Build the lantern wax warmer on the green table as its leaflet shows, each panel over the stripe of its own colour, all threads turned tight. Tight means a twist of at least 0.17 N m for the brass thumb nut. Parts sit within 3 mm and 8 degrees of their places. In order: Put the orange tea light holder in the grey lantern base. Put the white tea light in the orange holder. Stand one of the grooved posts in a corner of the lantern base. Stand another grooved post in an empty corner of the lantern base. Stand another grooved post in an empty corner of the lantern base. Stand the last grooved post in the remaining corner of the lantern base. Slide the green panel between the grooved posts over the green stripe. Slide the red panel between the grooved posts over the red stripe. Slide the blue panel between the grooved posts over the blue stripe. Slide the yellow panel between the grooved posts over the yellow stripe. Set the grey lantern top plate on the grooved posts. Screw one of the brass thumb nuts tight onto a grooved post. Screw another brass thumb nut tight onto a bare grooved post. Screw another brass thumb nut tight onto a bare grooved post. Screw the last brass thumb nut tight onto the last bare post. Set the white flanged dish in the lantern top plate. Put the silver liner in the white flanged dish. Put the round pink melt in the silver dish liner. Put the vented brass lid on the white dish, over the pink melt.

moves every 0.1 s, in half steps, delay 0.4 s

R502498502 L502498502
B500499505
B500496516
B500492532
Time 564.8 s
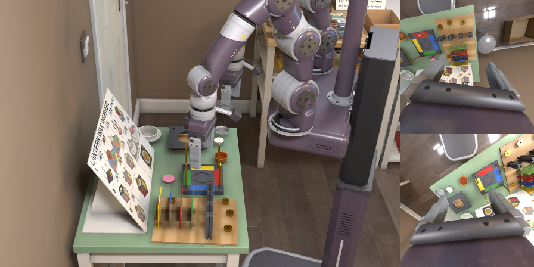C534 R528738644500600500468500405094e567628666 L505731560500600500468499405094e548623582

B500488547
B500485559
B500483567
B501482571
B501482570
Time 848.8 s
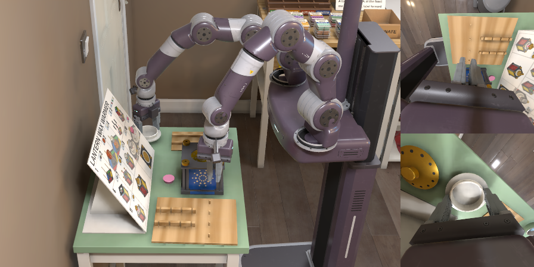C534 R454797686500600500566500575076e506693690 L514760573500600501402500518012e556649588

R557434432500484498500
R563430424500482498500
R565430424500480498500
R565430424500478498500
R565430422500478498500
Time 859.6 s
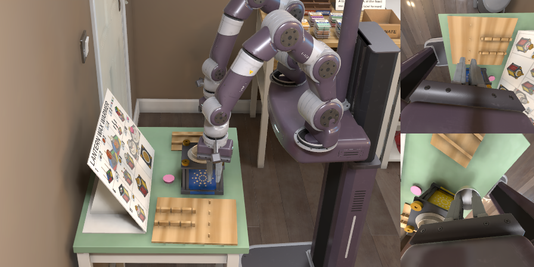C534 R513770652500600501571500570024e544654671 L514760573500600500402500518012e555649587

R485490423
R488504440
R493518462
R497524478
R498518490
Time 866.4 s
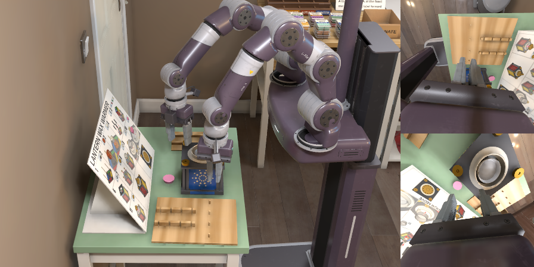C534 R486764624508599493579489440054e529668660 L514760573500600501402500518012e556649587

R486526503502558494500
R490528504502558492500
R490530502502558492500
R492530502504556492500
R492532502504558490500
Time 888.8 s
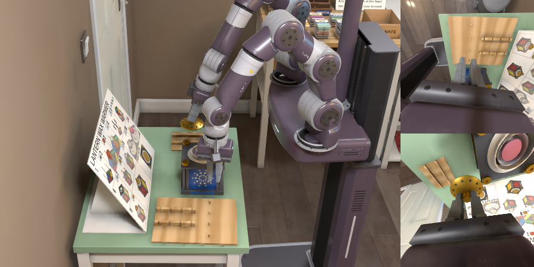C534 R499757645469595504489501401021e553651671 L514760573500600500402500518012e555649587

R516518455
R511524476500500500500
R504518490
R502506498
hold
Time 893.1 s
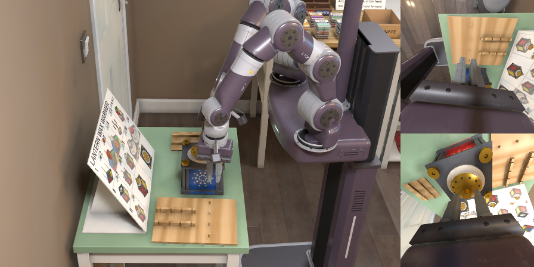C534 R505761622470595504490501401035e553656659 L514760573500600501402500518012e555649587

R518504609499498480500
R518504615499496478500
R518504615499496478500
R518504609499496480500
R516504599501496484500
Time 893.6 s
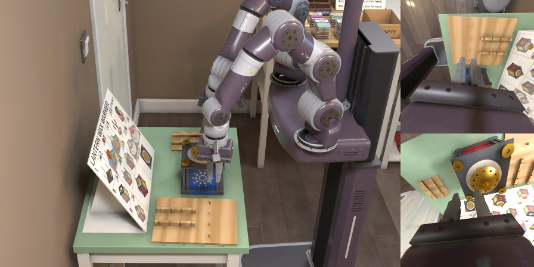C534 R508758640481598502492500400035e554650672 L514760573500600501402500518012e555649587

R511504574502498488500
R508502548
R505500524502500498500
hold
hold
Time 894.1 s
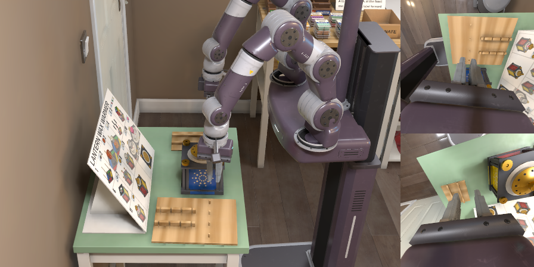C534 R512759668498600499496499400035e552647684 L514760573500600501402500518012e555649587

hold
hold
hold
R502498502
hold
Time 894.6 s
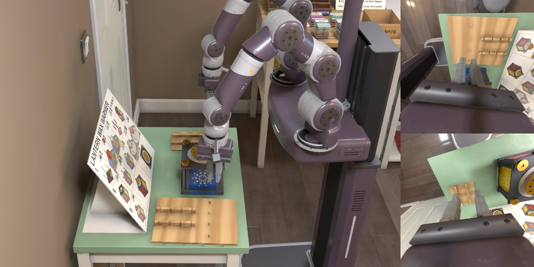C534 R512760672500600500496500400035e552647685 L514760573500600501402500518012e555649587

hold
hold
hold
hold
hold
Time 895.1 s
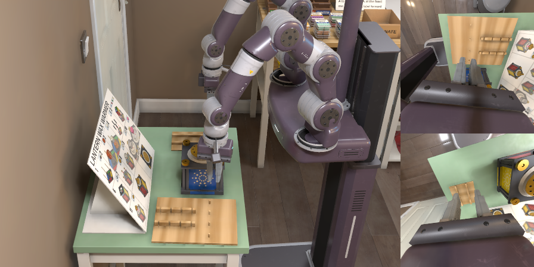C534 R512759672500600500496500400035e552647685 L514760573500600501402500518012e555649587

hold
hold
hold
hold
hold
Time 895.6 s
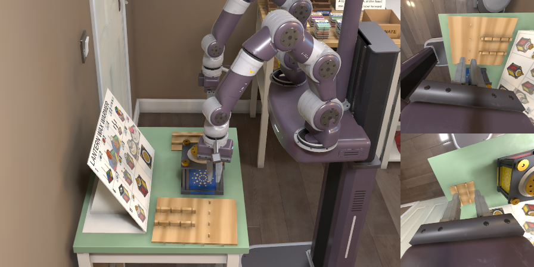C534 R512759672500600500496500400035e552647685 L514760573500600501402500518012e555649587

done
